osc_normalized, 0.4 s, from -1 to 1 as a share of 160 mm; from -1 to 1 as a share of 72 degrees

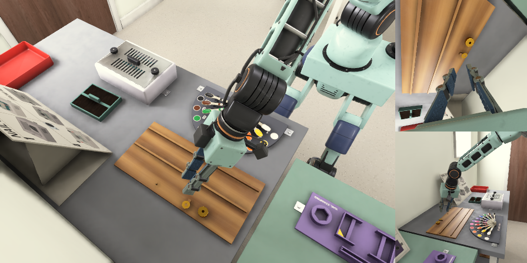R 669 -150 95, 41 -26 -87, 74 66 15, 30. Base. Camera 860 30 667, -45 -35 -82, -59 81 -3

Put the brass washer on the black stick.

[0.162, 0.048, -0.151, -0.093, 0.047, 0.236, 0.57, 0.000, 0.000, 0.000]
